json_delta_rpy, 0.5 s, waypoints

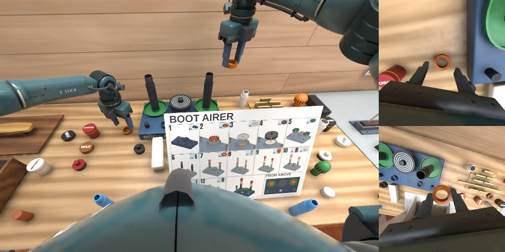R 611 -181 282, 0 1 -100, 46 -89 0, 44. L 546 252 48, 0 1 -100, -38 -92 -1, 62. Base. Head -3 49. Camera 107 -4 530, 65 -4 -76, -6 -100 0

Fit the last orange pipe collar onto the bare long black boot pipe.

{"right": {"position": {"x": 0.8, "y": 57.9, "z": -18.4}, "rotation": {"roll": 0.1, "pitch": -0.3, "yaw": -4.2}, "grip": 0.36}, "left": {"position": {"x": 0.0, "y": -0.1, "z": 0.1}}, "base": {"forward": 0.1, "left": 0.0, "turn_left": 0.0}, "head": {"pan": -0.1, "tilt": 0.0}}
